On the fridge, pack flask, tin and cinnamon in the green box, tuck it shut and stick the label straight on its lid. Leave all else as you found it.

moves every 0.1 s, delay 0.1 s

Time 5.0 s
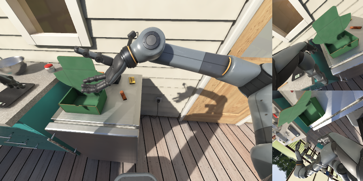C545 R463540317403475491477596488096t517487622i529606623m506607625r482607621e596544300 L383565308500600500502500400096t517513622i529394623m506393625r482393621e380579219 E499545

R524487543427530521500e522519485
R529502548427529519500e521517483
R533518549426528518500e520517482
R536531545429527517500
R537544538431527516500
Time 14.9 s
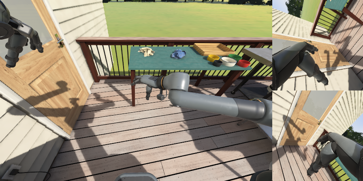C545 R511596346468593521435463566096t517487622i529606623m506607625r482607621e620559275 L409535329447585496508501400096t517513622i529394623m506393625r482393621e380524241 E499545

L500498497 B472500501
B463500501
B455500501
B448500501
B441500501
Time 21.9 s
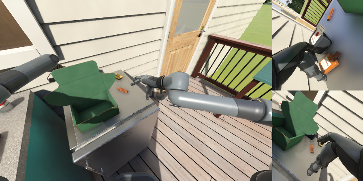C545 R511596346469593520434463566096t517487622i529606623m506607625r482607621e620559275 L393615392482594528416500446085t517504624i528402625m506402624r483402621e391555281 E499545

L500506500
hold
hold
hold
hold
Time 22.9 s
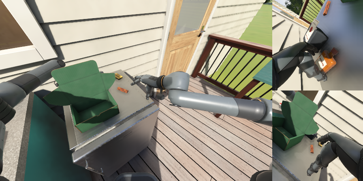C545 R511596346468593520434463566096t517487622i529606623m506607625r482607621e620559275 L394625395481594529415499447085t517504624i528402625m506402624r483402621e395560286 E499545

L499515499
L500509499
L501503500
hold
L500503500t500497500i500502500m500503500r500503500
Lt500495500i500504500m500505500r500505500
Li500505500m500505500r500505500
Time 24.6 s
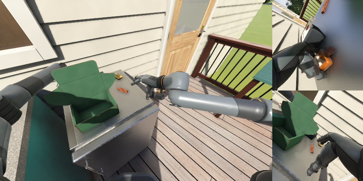C545 R511596346468593521434463566096t517487622i529606623m506607625r482607621e620559275 L394629396482594530415501447067t517498624i527410625m506419625r484419621e397563288 E499545

Lm500499500r500505500
Lm500499500r500501500
Lr500499500
Lt500496500i500502500m500502500
Lt500487500i500506500m500504499
Lt500479500i499511500m500506499r500502500
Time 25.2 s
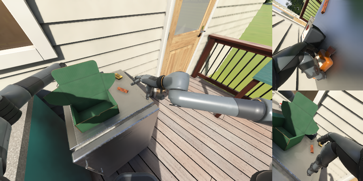C545 R511596346468593521434463566096t517487622i529606623m506607625r482607621e620559275 L394629396482594529415501447067t517499624i527410625m506420625r485421621e397563288 E499545

Lt500479500i499513500m500507499r500504499
Lt500479499i499513500m500511498
Lt500479498i500508499m500514497
hold
hold
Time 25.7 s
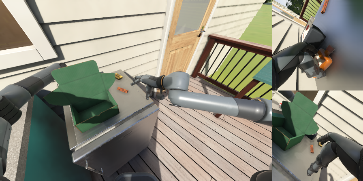C545 R511596346468593521434463566096t517487622i529606623m506607625r482607621e620559275 L394629396482594529415500447059t518494624i527417624m506419625r484420621e397563288 E499545

hold
L498498498
L498491498
L499480500
L500474500
L501480499
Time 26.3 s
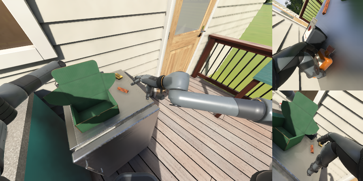C545 R511596346469593520434463566096t517487622i529606623m506607625r482607621e620559275 L394625395482594529415500447059t518494624i527418624m506420625r485421621e396561286 E499545

hold
hold
hold
L500499500t499478498i500506500r500503500
hold
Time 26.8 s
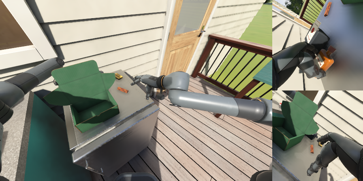C545 R511596346469593520434463566096t517487622i529606623m506607625r482607621e620559275 L394622395481594529415499447059t518494624i527418624m506420625r485424620e395559285 E499545

L497489492
L492475480500500499500e480482478
L486463471499501498500e476475469
L486459466e478474468
L487459464499502498500
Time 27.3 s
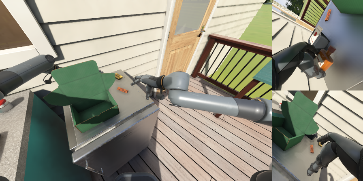C545 R511596346468593520434463566096t517487622i529606623m506607625r482607621e620559275 L390611387483594528415500448059t517494624i527417624m506419625r485425620e388553278 E499545

L488461464498502498500
L489461463497502498500
L491463461496502498500
L492463459496502498500
L494464458496502498500
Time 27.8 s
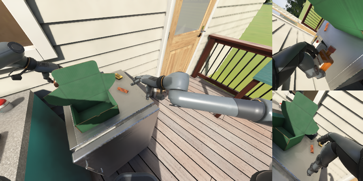C545 R511596346468593520434463566096t517487622i529606623m506607625r482607621e620559275 L384591367486596525413501451059t517494624i527417624m506419625r485425620e380541260 E499545

L496466457495503498500
L499468455494503498500
L502471455494503498500
L504472453494503499500
L508476453494502500500
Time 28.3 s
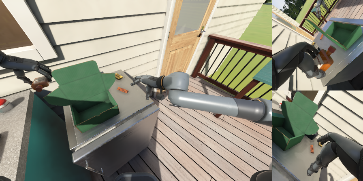C545 R511596346468593520434463566096t517487622i529606623m506607625r482607621e620559275 L383574343490598518411499455059t517494624i527418624m506419625r485425620e379529242 E499545

L512479452494502500500
L518483452493502500500t501479498i500507500
L524487454492502501500e512486466
L532493459492502502500
L540499466492501502500
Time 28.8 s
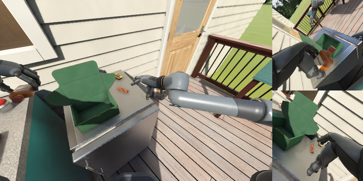C545 R511596346468593520434463566096t517487622i529606623m506607625r482607621e620560275 L392566318488599507409492459059t517494624i527418625m506419625r485425620e385518223 E499545

L546506477492500503500
L550512489493500504500
L550518501494500504500
L548522511496499503500
L544525518499498502500
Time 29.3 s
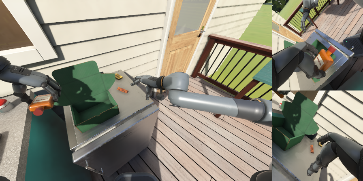C545 R511596346468593520434463566096t517487622i529606623m506607625r482607621e620560275 L416572310481598495410480461059t517494624i527418625m506419625r485425620e387516219 E499545

L542526521501497502500
L539527524503497502500t502478499i501506500
L536528528506497501500
L531529530509497500500
L527529530512497499500i501507500m500514497
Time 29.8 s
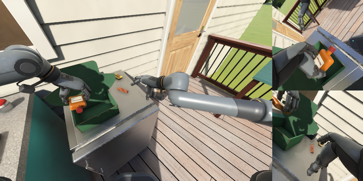C545 R511596346469593520434463566096t517487622i529606623m506607625r482607621e620560275 L437587323477597498413479454059t518493624i527417625m506419625r485425620e380526238 E499545

L524529528514497498500
L520527526515497498500t500479498i501507499
L515525524516497498500i501507499
L512523523516498498500i501507499
L508517515512499498500i501507500
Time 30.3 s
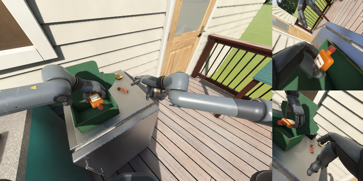C545 R511596346469593520434463566096t517487622i529606623m506607625r482607621e620560275 L448602338480596521416494446059t518494624i527417625m506419625r485425620e377539250 E499545

L503508507i501507500
Li501507500
L499499500501500500500i501507500
Li501507500
Li501507500
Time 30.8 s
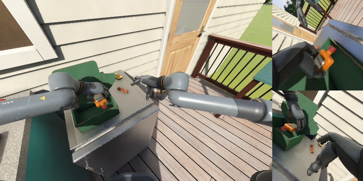C545 R511596346468593520434463566096t517487622i529606623m506607625r482607621e620560275 L450605342481594529416500445059t518494624i527417625m506419625r485425620e377544252 E499545

L498505501i501507499
L496514502i501507499
L496523502i501507499
L497529501i501506500
L499533500i501506500
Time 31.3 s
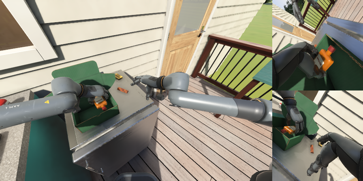C545 R511596346468593520434463566096t517487622i529606623m506607625r482607621e620560275 L448612342481594529416500445059t518494624i527418624m506420625r485425620e377547252 E499545

L500534499i501506500
L501529499t499479498i501507500
L501520499i501507500
L501513499i501507500
L500511499i501506500r499501500
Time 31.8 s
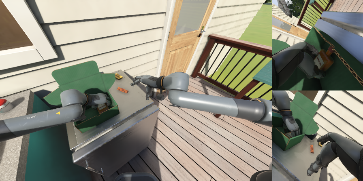C545 R511596346468593520434463566096t517487622i529606623m506607625r482607621e620560275 L448627342481594529416500445059t517494624i527418625m506419625r485425620e377557254 E499545

L500509499i501506500
Lt501477499i501505500r499501501
Li501505500r499500501
Lt502477499i501505500
L500500501500500500500i501505500r499500501
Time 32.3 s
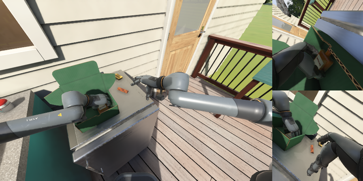C545 R511596346468593521434463566096t517487622i529606623m506607625r482607621e620560276 L448628343481593530417501445059t516495624i527418625m506420625r485426620e377559254 E499545

Li501505500r499500501
Li501505500r499500500
Li501505499r499499500
Li501506499r499499500
L500499500500500500500t502478498i501506499r499500500
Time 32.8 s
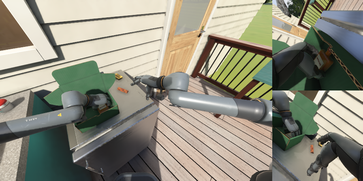C545 R511596346468593521434463566096t517487622i529606623m506607625r482607621e620560275 L448628343481593530417501445059t516494624i527418625m506420625r485425621e377559254 E499545

Li501506500r499500500
Li501505500r499501500
Li501506500r499500500
L500500500t501486500i501504500m500509498r499500500
Lt500497500i500501500m500502500
Lt500501500i500499500m500499500r500499500
Lt500501500i500499500m500499500r500498500
Lt500502500i500498500m500498500r500497500
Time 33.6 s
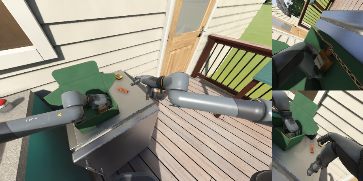C545 R511596346468593520434463566096t517487622i529606623m506607625r482607621e620560275 L448627343481593530417501445062t517496624i527417625m506418626r485425621e377559254 E499545

Lt500502500i500497500m500498500r500497500
Lt500506500i501493500m500491499r499491500
Lt500505500i501493500m500487499r499485500
Lt500502500m500487498
Lt500498500m500491499
Li500499500m500495499
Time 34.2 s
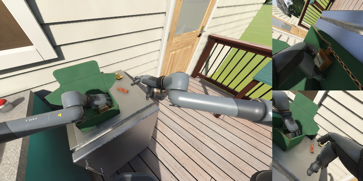C545 R511596346468593520434463566096t517487622i529606623m506607625r482607621e620560275 L448628343481593530417501445078t517502624i528409625m506406625r484410621e377559254 E499545

hold
Lm500500499
Lm500501500
Lm500502500
R506501503499501500500 L501498499499500500500m500502501
R524503511498505498500 L500492497495501501500m500503501
R540504519496508496500 L499483494492502502500
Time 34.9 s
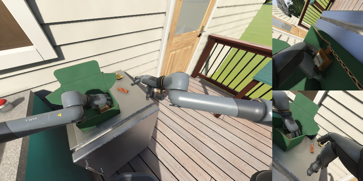C545 R512597346469593520435464566096t517487622i529606623m506607625r482607621e620559275 L449627343481593530417501445077t517499624i528408625m506404624r483408621e377559254 E499545

R547505522495509496500 L501473491489502504500m500502500
R548505523495509496500 L503465488487501505500t500497500m500503500r500502500
R548505523495510496500 L505459487485501504500t500496500i500502500m500501500
R547505522495510496500 L507455487484501502500t500499500i500501500r500501500
R547505522495510495500 L509452489486500498500t500497500i500502500m500501500r500501500
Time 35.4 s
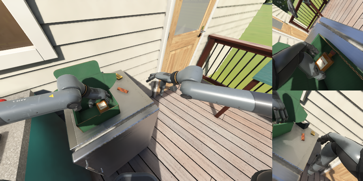C545 R536599357478596516445474579096t517487622i529606623m506607625r482607621e624550268 L449612337476596511416485449073t517497624i528408625m506408625r483409621e378548257 E499545

R547505523495510495500 L509449492490499493500t499500500m500502500
R547506523495510496500 L505448493495497489500t499500500
R547505522496510496500 L500449492498495486500t500501500i500501500
R547505522496510495500e498494503 L499451487501494486500
R547505522496510496500e497497506 L499459485502494488500
